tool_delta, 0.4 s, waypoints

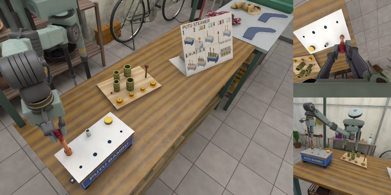R -238 515 299, 0 100 0, -88 0 -47, 18. Base. Camera 781, 5 75 66, 100 -7 0

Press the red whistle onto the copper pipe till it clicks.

R499499513500500500491 B500500500
